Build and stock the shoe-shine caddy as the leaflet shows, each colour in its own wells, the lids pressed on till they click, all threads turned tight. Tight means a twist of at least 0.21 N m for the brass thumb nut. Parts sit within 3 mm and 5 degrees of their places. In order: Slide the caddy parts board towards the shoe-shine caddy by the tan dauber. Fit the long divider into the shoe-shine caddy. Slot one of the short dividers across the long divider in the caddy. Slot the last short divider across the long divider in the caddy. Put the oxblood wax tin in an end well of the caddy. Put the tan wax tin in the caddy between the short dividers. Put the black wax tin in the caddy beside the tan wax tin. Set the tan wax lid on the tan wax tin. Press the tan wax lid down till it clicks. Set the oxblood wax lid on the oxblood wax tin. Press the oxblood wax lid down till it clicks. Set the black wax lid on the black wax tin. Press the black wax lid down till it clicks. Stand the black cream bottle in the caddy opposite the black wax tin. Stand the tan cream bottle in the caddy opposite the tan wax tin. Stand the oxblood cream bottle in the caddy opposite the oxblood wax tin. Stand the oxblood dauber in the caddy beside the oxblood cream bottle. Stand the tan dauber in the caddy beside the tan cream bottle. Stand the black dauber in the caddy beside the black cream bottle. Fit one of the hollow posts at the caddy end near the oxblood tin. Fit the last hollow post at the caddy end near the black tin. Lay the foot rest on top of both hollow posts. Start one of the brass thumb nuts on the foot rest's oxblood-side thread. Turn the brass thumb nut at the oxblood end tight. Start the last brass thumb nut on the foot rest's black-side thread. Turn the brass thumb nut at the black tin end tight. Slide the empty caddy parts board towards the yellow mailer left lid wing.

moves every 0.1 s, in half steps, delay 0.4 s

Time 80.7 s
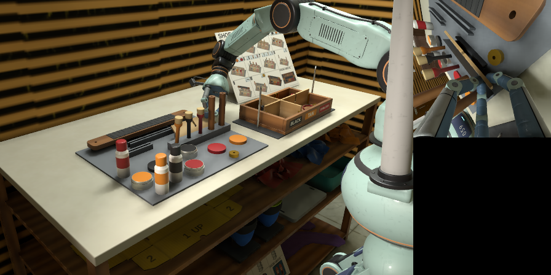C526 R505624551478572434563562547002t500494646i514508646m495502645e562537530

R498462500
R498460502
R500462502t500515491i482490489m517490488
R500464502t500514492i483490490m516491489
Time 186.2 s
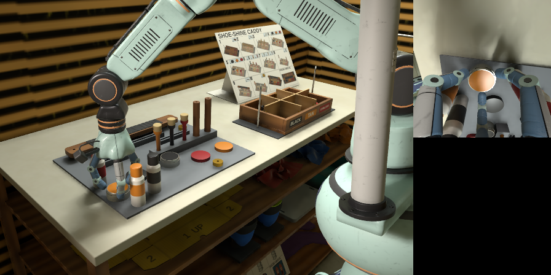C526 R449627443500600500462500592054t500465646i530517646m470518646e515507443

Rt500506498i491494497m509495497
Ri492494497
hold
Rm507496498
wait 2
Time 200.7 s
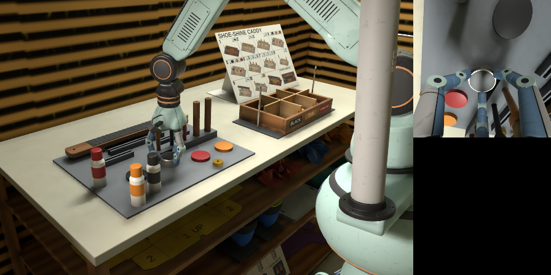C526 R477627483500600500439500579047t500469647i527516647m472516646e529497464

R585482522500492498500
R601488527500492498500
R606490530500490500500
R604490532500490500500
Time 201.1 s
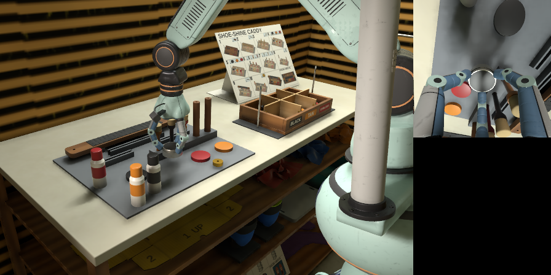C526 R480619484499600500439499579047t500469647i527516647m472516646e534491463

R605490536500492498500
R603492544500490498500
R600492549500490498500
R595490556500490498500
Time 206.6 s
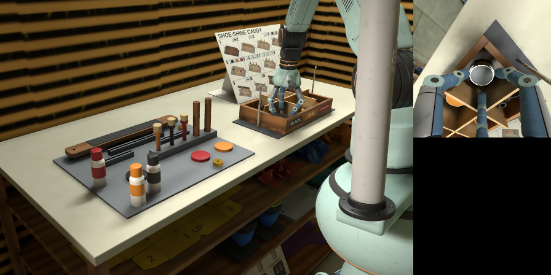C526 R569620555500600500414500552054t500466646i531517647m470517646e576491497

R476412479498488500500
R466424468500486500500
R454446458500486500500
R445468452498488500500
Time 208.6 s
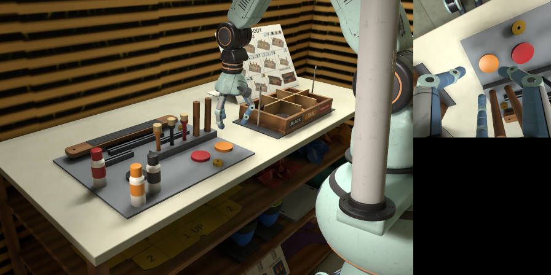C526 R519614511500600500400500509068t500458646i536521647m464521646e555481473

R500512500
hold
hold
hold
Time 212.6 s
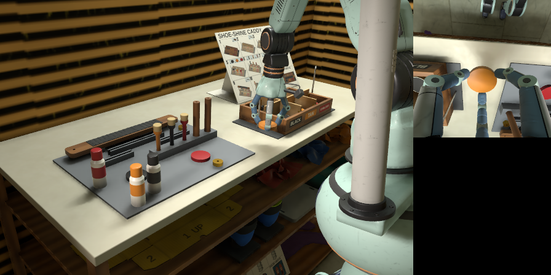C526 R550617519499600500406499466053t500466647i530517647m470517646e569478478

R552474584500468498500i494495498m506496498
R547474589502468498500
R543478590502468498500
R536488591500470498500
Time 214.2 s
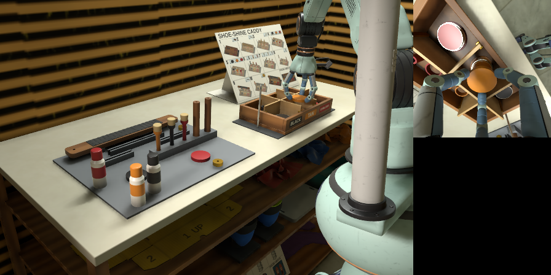C526 R587613573500600499457499410052t500466647i530516647m471517646e585497505

hold
R500502500
hold
R498502500
R498504500
R500510500
R500512500
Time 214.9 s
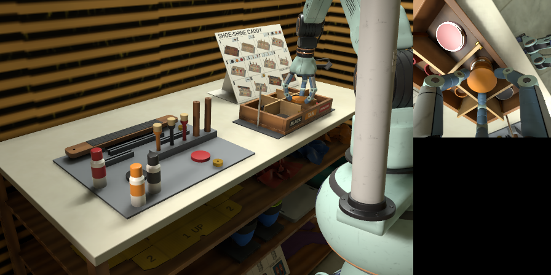C526 R587614573500600500457500410052t500466647i530516647m471517646e585497505

R500510500
R500510500
R500512500
R500510500
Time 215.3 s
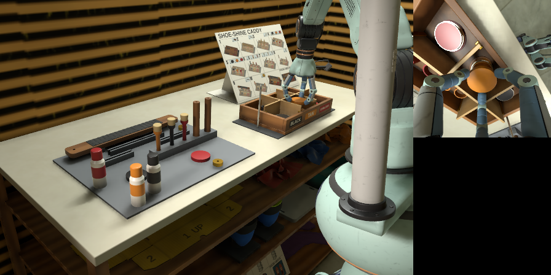C526 R587615573500600500457500410052t500466647i530516647m471517646e585497505

R500506500
R500504500t500503499i497498499m502498499
Rt500499500i499500500m501500500
Rt500498500i502501500m498501500
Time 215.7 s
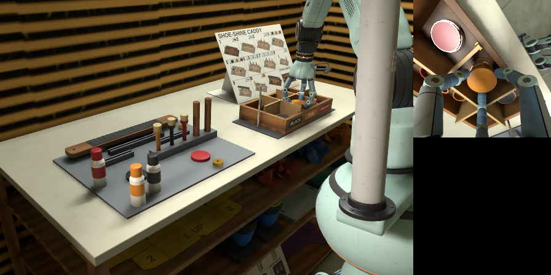C526 R587618573500600500457500410052t500466647i530516647m471517646e585499506

Rt500497500i503501500m498502500
Ri502501500
hold
Ri501501500m499500500
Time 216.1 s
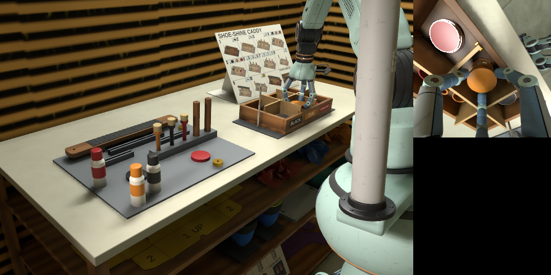C526 R587619573500600500457500410054t500465647i530517647m470517646e585499507

hold
hold
Rt500512500i489495500m510494500
R500502500
Rt500512500i489494500m510494500
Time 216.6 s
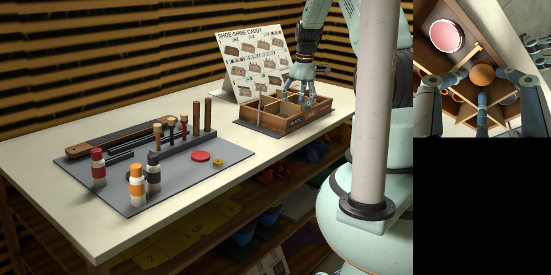C526 R587619573500600500457500410059t500462647i532518647m468519646e585499507

R500502500t500512500i489494500m510494500
R500502500t500504499i496497499m504498499
R500504498t500510496i487492494m513493494
Rt500503499i497498499m503499499
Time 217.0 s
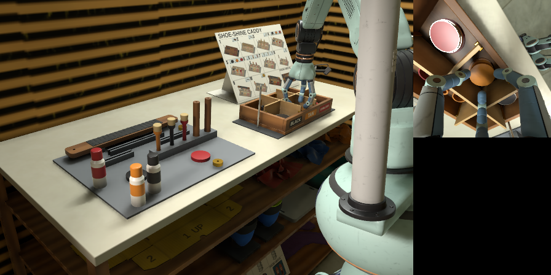C526 R587619573500600500457500410044t500470647i526515647m474515647e585499507

R500502500t500510497i489494495m511494496
R500502500t500499502i503502503m498501503
R500502500t500502499i495498498m504497498
R500502500t500495502i505503503m495503503
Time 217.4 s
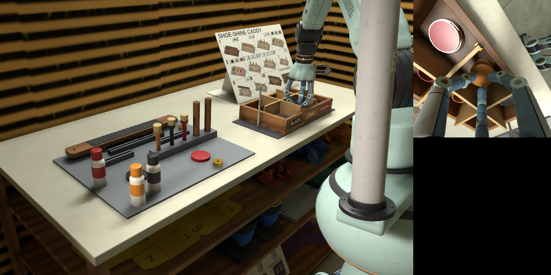C526 R587619573500600500457500410026t500479646i518510646m481510646e585499507

R500502500t500497502
R500502500
R500502500t500499501
R502502500
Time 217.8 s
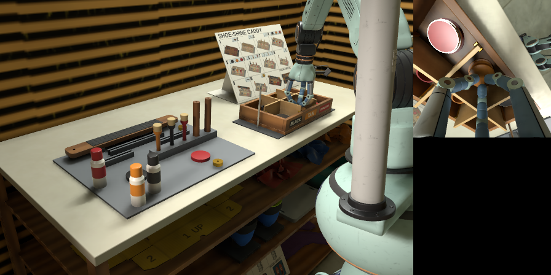C526 R587620573500600500457500410013t500485645i512507645m488507644e585500507

R502502500
R500502500
hold
hold
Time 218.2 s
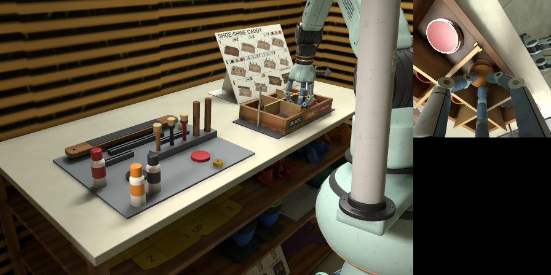C526 R587620573500600500457500410020t500482647i515509646m485509646e585500507

hold
R500502500
R500508500
R500514500
R500514500
R500518500
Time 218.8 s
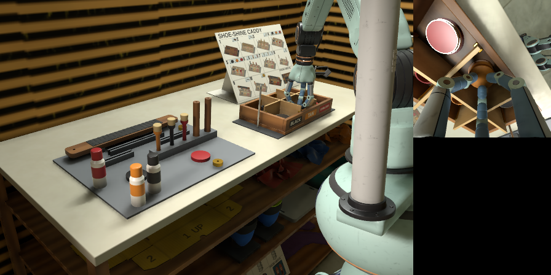C526 R587621573500600500457500410020t500482647i515509646m484509646e585500508

R500522500i501500501m500499501
hold
Rt500501500i498499500m502498500
Rt500505498i494496497m506496497
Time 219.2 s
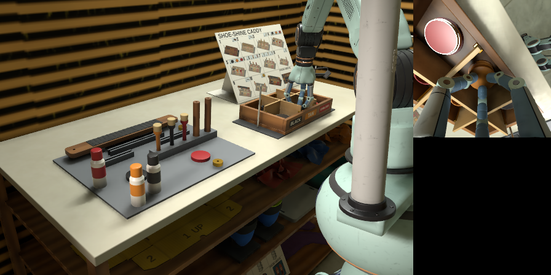C526 R587622573500600500457500410020t500482646i515509646m484510646e585501508

Rt500506498i493496497m507495497
R500520498
R498494498
R497484493t500495503i506503503m494503503
R497468493498502500500t500482502i517510503m483510503
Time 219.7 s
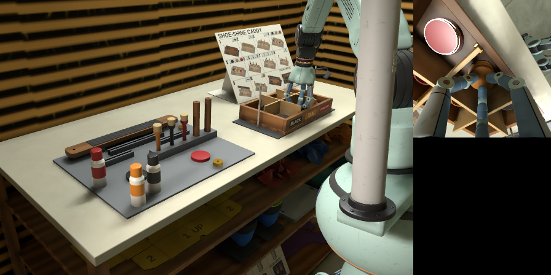C526 R587622573500600500457500410018t500483646i514509646m485509646e585501508

R497448487498506500500t500471502i527515503m473515503
R491438476500516500500m478513501
R483446462500528500500
R478460448498536502500
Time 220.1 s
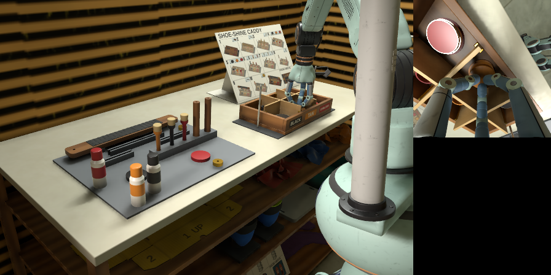C526 R587620573500600500457500410012t500485646i511507644m488507645e585500508

R474474439498538502500
R472486437500538500500
R469496434500538500500
R469502434498538500500
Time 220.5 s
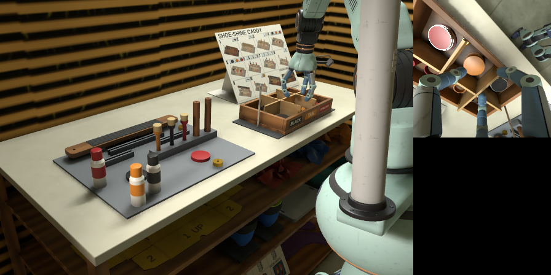C526 R585609568500600500446500416064t500459647i534520647m466520647e584492500

R466506436498538500500
R466510438498538502500
R464512437498538502500
R462510439500536500500
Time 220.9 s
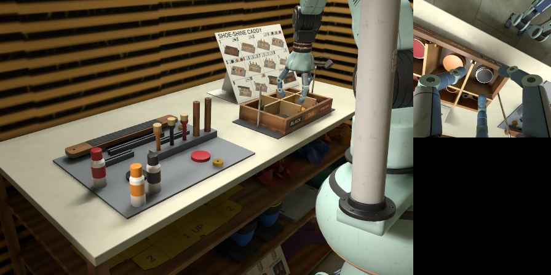C526 R578606552500600500422500438068t500458647i536521647m464521647e581483490

R461510441500536500500
R457512440498538502500
R455512442498538502500
R452512445500538500500
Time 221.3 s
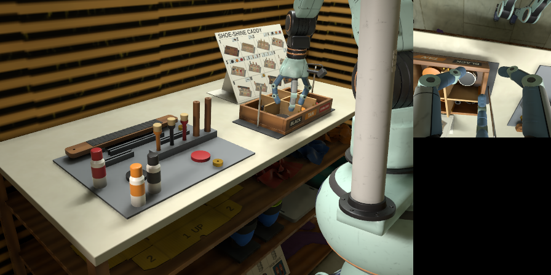C526 R571607540500600499408499460068t500458647i536521647m464521647e578479483

R452512447500538500500
R447512450500538502500
R446512454500538502500
R444512456498538502500
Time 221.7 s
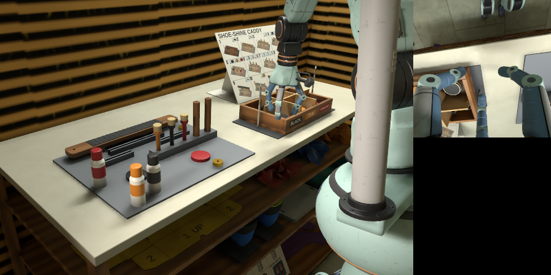C526 R562610527499600500401499487068t500458647i536521647m464521647e574476478

R441510457498538502500
R441512461500538502500
R438512463500538502500
R435510466498538502500
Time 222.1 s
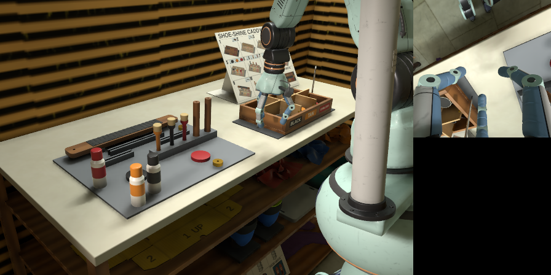C526 R549613515499600500402499519068t500458647i536521647m464521647e569476474

R435510468498538502500
R435512470500538500500
R434510472500538500500
R434510474500538502500
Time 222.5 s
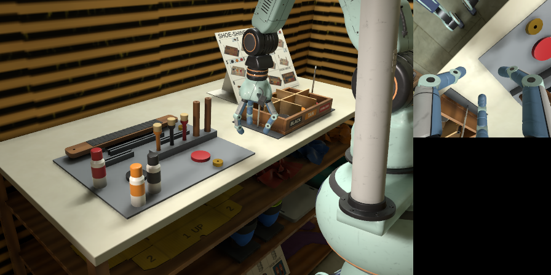C526 R535615506499600500411499546068t500458647i536521647m464521647e563477471

R434512474500538502500
R432512476500538502500
R432512476500538502500
R439514479500534502500
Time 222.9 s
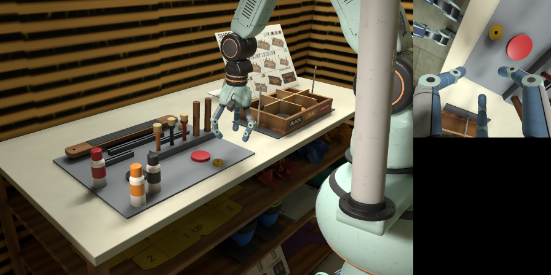C526 R521618500500600500428500570068t500458647i536521647m464521647e555479470

R450518484500528502500
R464520488500520500500
R477518493
R490514498
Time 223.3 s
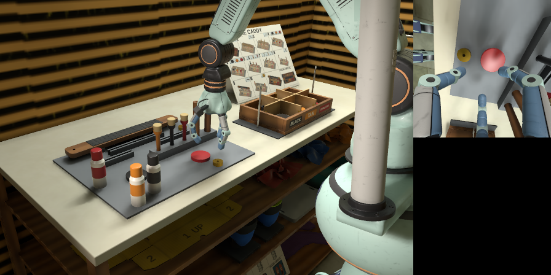C526 R506620495499600501451499587068t500458647i536521647m464521647e547484469

hold
hold
hold
hold
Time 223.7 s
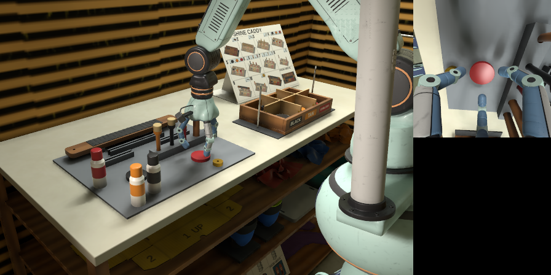C526 R499624492500600501462499592068t500458647i536521647m464521647e541488469

hold
R500514500
R500526500498500500500
R500526500
R502520500
R500512500
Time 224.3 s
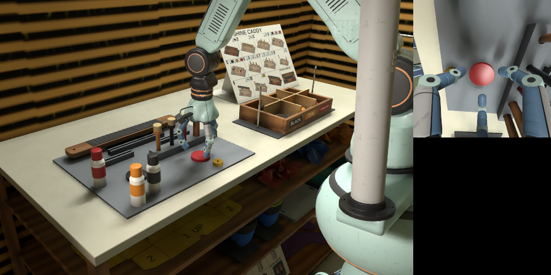C526 R499625492499600501462499592068t500458647i536521647m464521647e540489469

R500504500
hold
Rt500505500i496498500m504497500
hold
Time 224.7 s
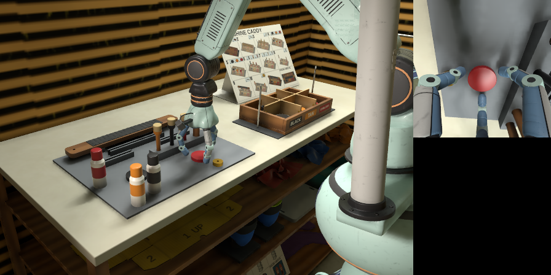C526 R499630492500600500462500592068t500458647i536521647m464521647e537492471

Rt500505500i496498500m504497500
Rt500505500i496498500m504498500
Rt500505500i496498500m505498500
Rt500505500i496497500m504498500
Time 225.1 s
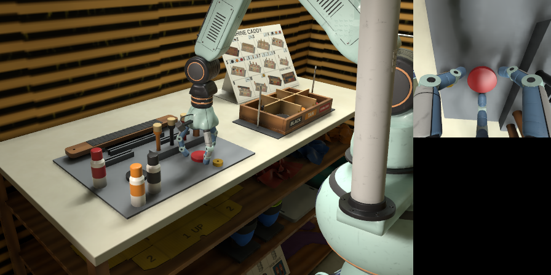C526 R499631492500600500462500592064t500460647i535520647m465520647e537492471

Rt500501500i499500500m501500500
Rt500504499i495497499m504497499
Rt500506498i492496498m507495498
hold
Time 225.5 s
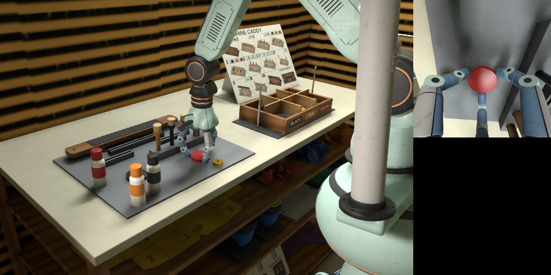C526 R499631492500600500462500592054t500466647i531518647m469518647e537492471

Rt500506498i492495497m508496497
Rm508496498
hold
R500498500
R502482500
R507468504500502500500
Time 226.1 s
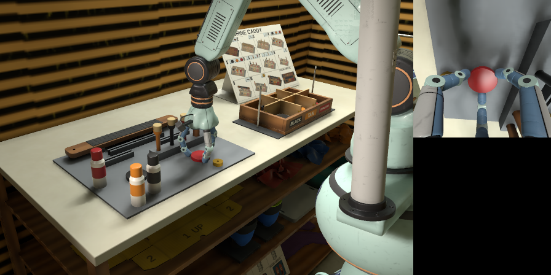C526 R499631492500600500462500592052t500467646i530517647m470517646e537492471

R524460511500510500500
R545460518500520500500
R564468527500528500500
R579480535500534500500
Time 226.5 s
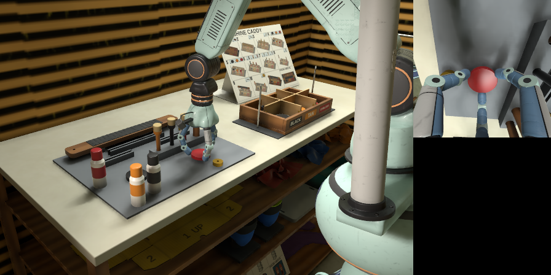C526 R499629492500600500462500592052t500467646i530517646m470517647e538491470

R586484538500536500500
R586486538500536498500
R584486540500536498500
R585488542500536498500
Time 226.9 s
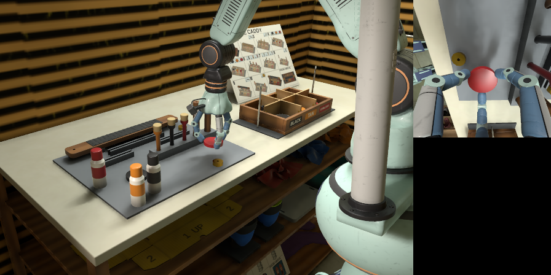C526 R510620497499600500478499597052t500467646i530517646m470517647e547484470

R585488544500536498500
R581486545500536498500
R580486549500536498500
R579486551500536498500
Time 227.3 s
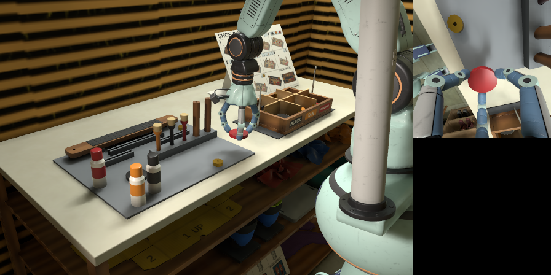C526 R529617506499600501505500600052t500467646i530517646m470517647e557480472

R577486555500534498500
R574486556500534498500
R571488560500536498500
R567488563500536500500
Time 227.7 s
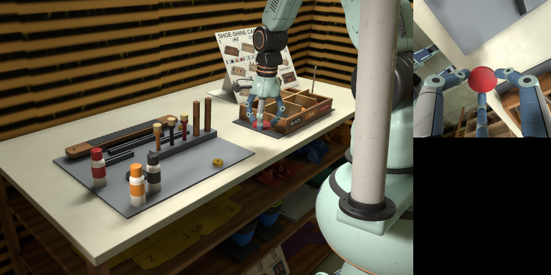C526 R547614516500600500533500595052t500467646i530517646m470517647e566477475

R566486567500536500500
R565484569502536498500
R561486572502536498500
R558486573500536498500
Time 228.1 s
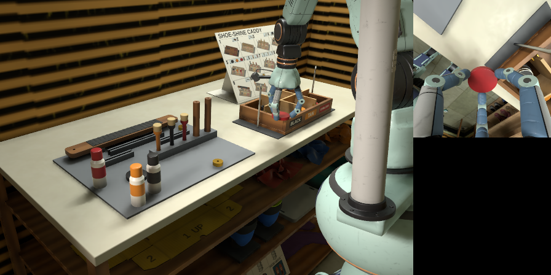C526 R561612527500600500554500584052t500467646i530517646m470517647e573477479

R556486577500536498500
R553486578500536498500
R549488578500536498500
R549488581502536498500
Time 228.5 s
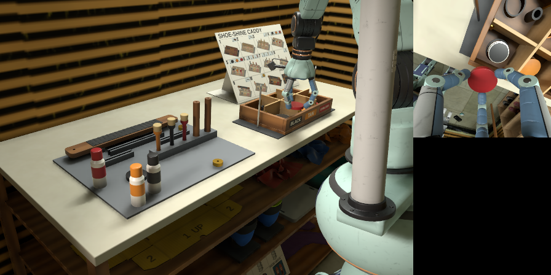C526 R577608544500600500577500564052t500467646i530517646m470517647e579480485

R546488583502534500500
R545490581500534500500
R543498580500534500500
R541508580502534498500
